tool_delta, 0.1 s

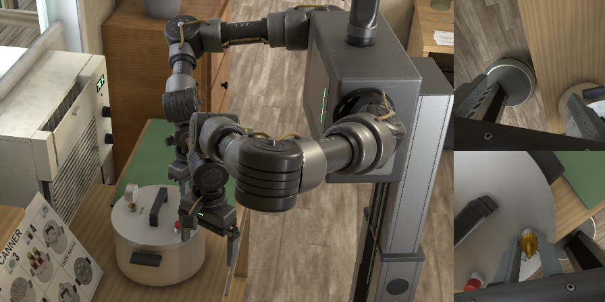R -82 1150 1468, 0 100 0, 62 0 78, 23. L -20 964 1052, 0 100 0, -80 0 59, 110. Base. Camera 1334, 1 56 83, 100 -2 0

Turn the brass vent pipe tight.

R499500501500500561477 L500500500 B500500500
